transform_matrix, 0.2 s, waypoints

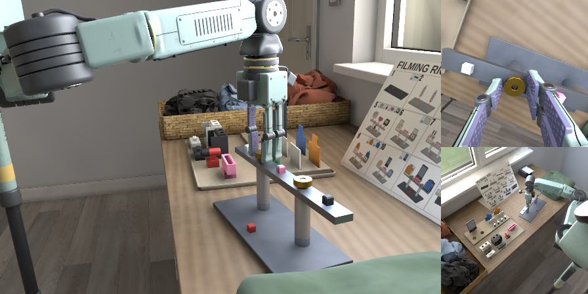R 680 -196 138, -1 -1 -100, 46 -89 0, 36. Base. Camera 464 -927 376, 17 94 -29, 98 -19 -5
matrix: 0.886 0.464 -0.008 0.680 0.463 -0.886 -0.008 -0.196 -0.011 0.004 -1.000 0.138; gripper: 0.036
base: 0.000 0.000 0.000

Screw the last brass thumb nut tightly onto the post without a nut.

matrix: 0.572 0.820 -0.003 0.680 0.820 -0.572 -0.011 -0.196 -0.011 0.004 -1.000 0.138
